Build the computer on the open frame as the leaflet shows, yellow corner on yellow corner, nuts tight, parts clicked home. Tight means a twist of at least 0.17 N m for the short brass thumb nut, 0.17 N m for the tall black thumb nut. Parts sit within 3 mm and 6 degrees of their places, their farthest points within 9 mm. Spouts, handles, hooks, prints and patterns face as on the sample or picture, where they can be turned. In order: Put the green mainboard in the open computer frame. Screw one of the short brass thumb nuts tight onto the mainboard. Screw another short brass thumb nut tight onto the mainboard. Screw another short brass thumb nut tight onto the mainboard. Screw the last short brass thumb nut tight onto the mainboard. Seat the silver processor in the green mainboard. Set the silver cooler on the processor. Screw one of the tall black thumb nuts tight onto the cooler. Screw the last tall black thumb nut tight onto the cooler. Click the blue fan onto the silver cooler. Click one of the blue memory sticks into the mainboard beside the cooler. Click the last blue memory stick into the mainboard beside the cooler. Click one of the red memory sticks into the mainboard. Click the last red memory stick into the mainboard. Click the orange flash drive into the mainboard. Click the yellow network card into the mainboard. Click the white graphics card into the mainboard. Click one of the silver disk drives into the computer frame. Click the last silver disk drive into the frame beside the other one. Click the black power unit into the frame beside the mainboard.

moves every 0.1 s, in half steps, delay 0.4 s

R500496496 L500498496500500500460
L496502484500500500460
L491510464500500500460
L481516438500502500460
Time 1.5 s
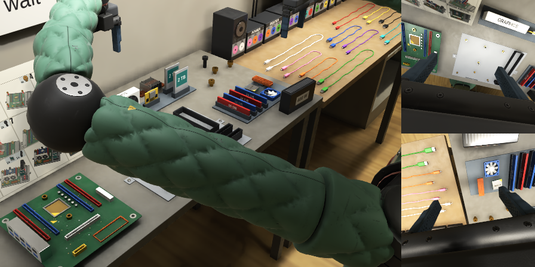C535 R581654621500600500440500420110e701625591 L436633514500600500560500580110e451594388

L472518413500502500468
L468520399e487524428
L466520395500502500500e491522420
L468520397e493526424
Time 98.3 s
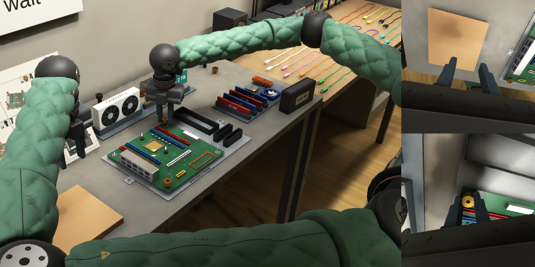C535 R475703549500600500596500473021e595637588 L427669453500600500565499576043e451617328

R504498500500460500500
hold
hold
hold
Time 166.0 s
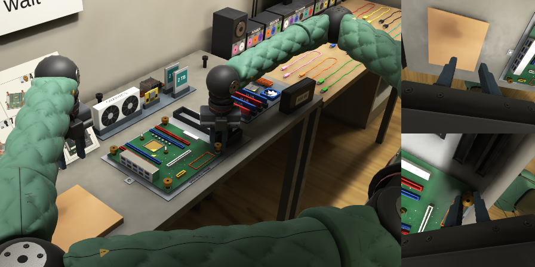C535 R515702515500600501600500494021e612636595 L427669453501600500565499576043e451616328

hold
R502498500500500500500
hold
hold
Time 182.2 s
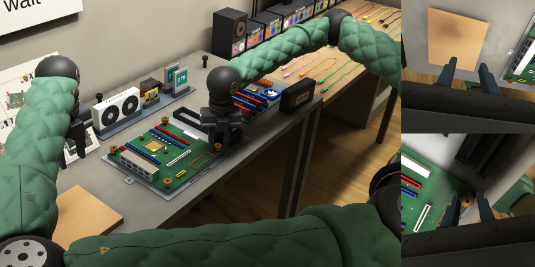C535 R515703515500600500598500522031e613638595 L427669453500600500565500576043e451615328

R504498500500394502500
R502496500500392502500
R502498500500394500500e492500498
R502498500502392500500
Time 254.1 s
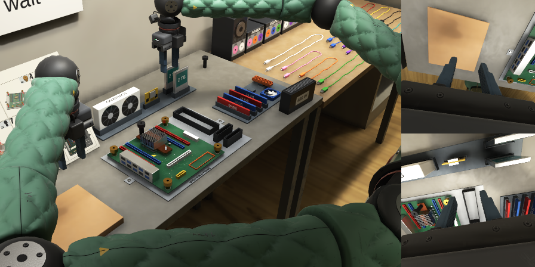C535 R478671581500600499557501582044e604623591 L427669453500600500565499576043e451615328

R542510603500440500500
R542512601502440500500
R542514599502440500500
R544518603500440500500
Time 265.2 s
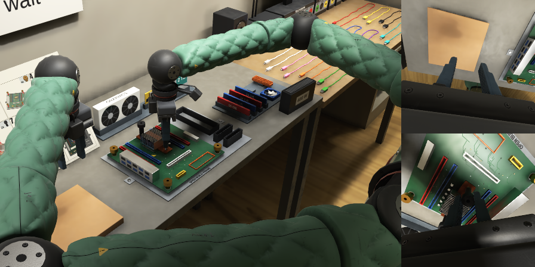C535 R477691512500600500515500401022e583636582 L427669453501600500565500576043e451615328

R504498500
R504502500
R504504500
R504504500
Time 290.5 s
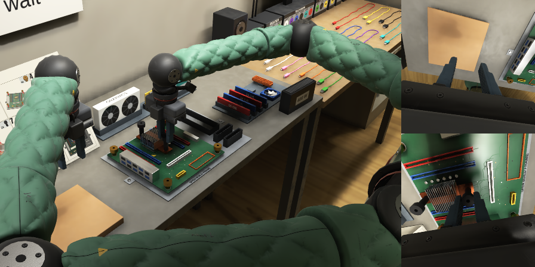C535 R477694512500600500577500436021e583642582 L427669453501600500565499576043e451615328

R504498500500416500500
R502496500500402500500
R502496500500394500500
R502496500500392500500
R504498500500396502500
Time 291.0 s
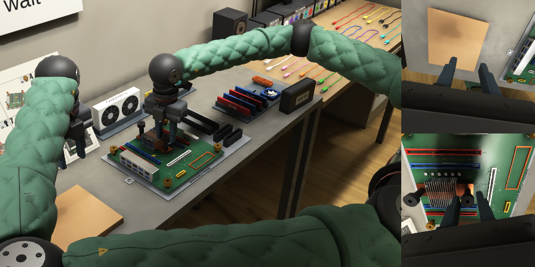C535 R478694512500600500592500462031e583642582 L427669453501600500565500576043e451615328

R504498500500394502500e496498498
R504498500500392500500
R502496500500394500500
R502496500500394500500
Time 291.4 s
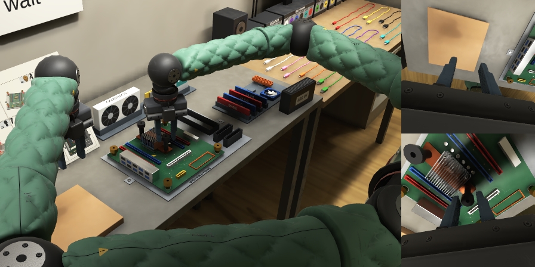C535 R477694512500600500592500540031e583642582 L427669453501600500565499576043e451615328

R502496500500394502500
R502496500500394502500
R504496502500394500500
R504496500500394500500
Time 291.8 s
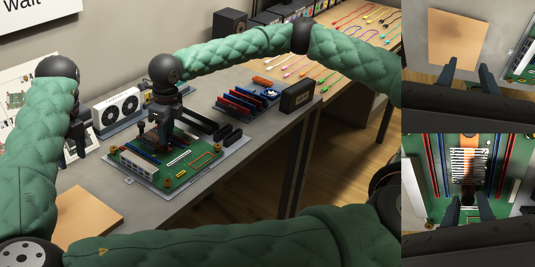C535 R478694512500600500534500594031e583640582 L427669453501600500565499576043e451615328

R502496500500394500500e492496496
R502498500500392500500
R502498500498394500500
R504498500498392500500
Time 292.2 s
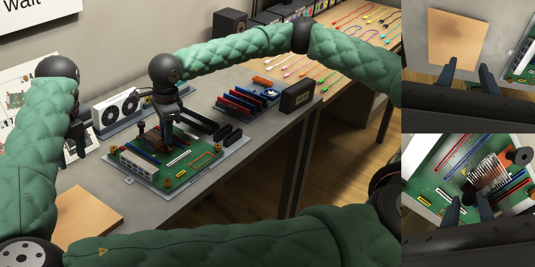C535 R478694512500600500456500590031e583640582 L427669453501600500565499576043e451615328

R504498500500394502500
R504498500500414502500
R502496500500438500469
R502496500500488500500
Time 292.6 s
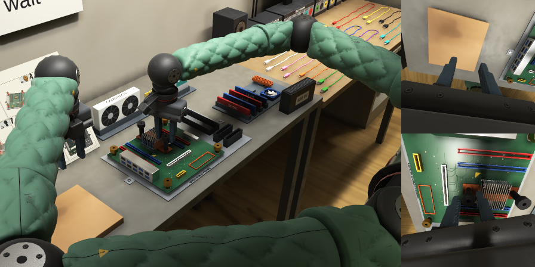C535 R477694512501600500404501529031e583639582 L427669453501600500565499576043e451616328

R502498500500540500500e490504494
R504498500500576500500
R506498500500596500500
R504498500500604500500
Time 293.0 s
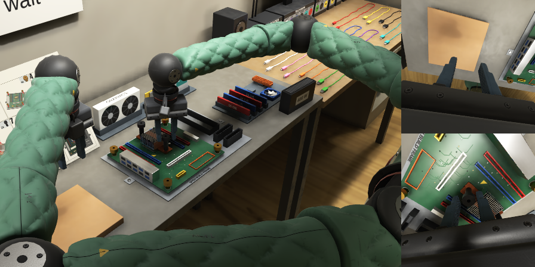C535 R477694512500600500403500474031e583639582 L427669453500600500565500576043e451616328

R504498500500604500500e490508494
R504498500500606500500
R506498500500604500500
R506498500500604500500e490508494
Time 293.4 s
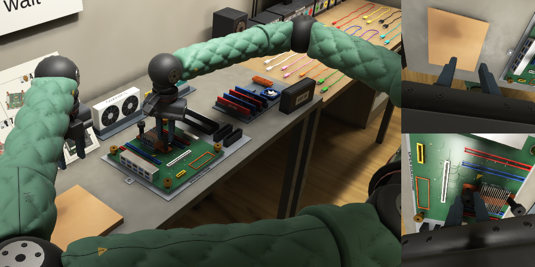C535 R477694512500600500405500533021e583639582 L427669453501600500565499576043e451615328

R506498500500604498500
R506498500500606498500
R506498500500602500500
R506498500498592500500
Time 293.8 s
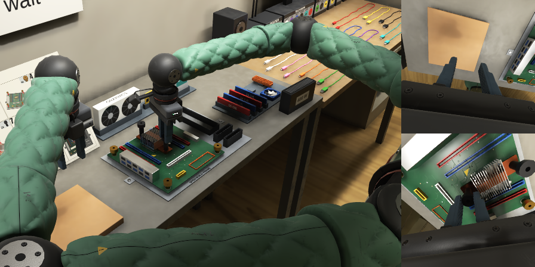C535 R477694512500600500449500586021e583640582 L427669453501600500565499576043e451615328

R506498500498576498500e492504496
R506498500500566498500
R506498500500556498500
R506498500500552500500
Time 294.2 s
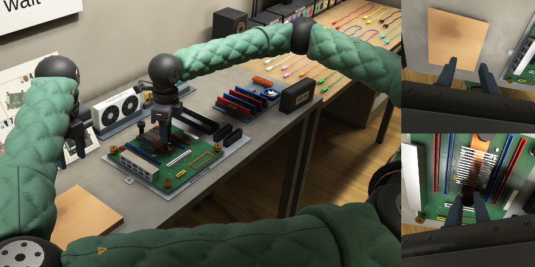C535 R477694512500600500532500595021e583640582 L427669453501600500565499576043e451615328

R506498500500552500500
R506498500500550498500
R506498500498552500500
R506498500500552500500
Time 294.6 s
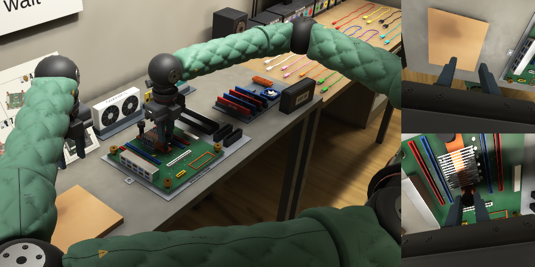C535 R477694512500600500572500570021e583640582 L427669453501600500565499576043e451616328

R506498500500550498500
R506498500500538498500
R504496500500488500500
hold
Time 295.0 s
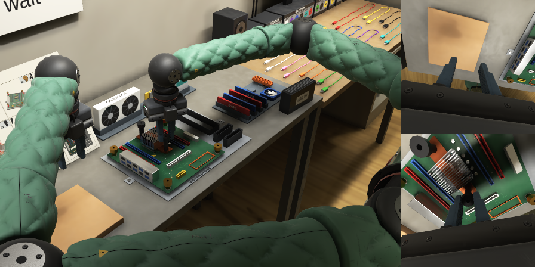C535 R477694512500600500593500538021e583641582 L427669453501600500565499576043e451616328

hold
hold
hold
R504496500500510500500
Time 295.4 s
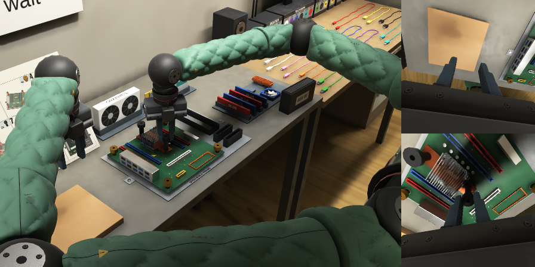C535 R477694512500600500596500529021e583641582 L427669453501600500565499576043e451616328

R504496500500520500500
R504496500500516500500
hold
hold
R504496500500502500513
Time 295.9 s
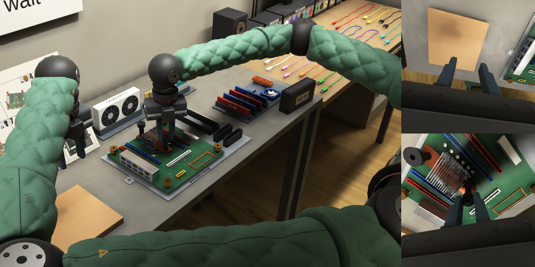C535 R477694512500600500597500525021e583641582 L427669453501600500565499576043e451616328

hold
hold
hold
hold
hold
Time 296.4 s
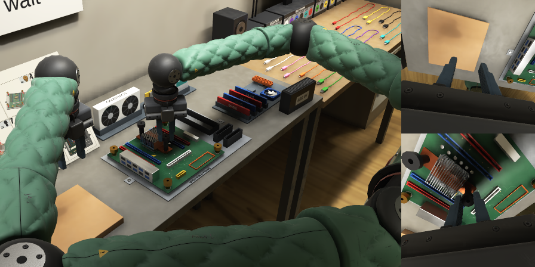C535 R477694512500600500598500520021e583642582 L427669453501600500565499576043e451616328

R502498500
hold
R502498498
hold
R502498500
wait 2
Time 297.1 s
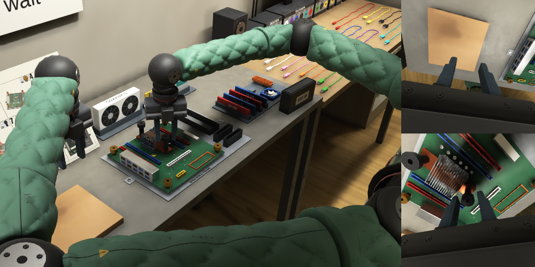C535 R477694512500600500598500520034e583642582 L427669453501600500565499576043e451616328

R504472500
R508448504
R522448520500496502500
R541462537500492500500
R561474557500488500500
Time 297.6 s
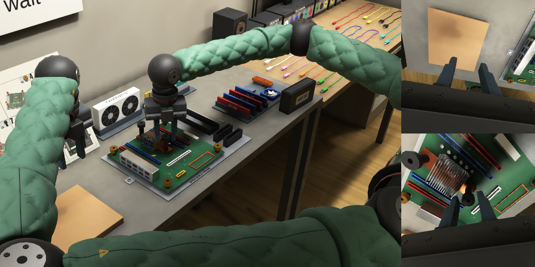C535 R477694512500600500598500520034e583642582 L427669453501600500565499576043e451616328

R575482573500484500538
R579490577500484500500e587498538
R579494575500484500500
R579494577500484500500
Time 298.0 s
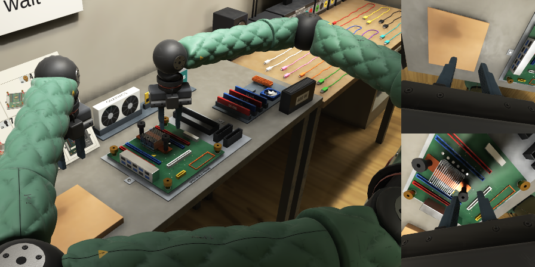C535 R481685516500600500597500523034e588637585 L427669453501600500565499576043e451616328

R577496575500484498500
R579498575500484498500
R579500577500484500500
R581500579500482500500e594502514
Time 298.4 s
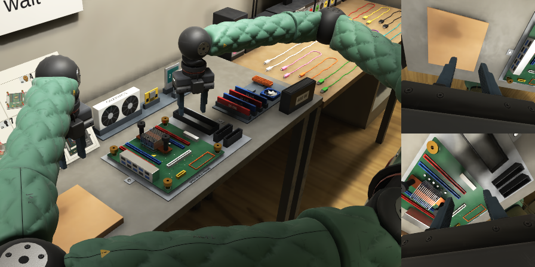C535 R498682533499600500594501534067e609636594 L427669453500600500565500576043e451616328

R581500579500482500500e594498510
R581500579500484500500
R579504577500484500500
R579504577502484498500
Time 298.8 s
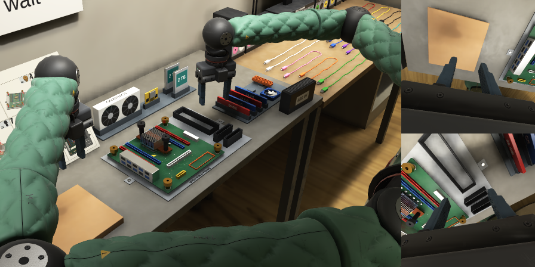C535 R514682550499600500589501546072e631637599 L427669453501600500565499576043e451616328

R579506575502484498500
R579508575500484500500e578504491
R579510577500484500500e580498489
R577512577500484500500
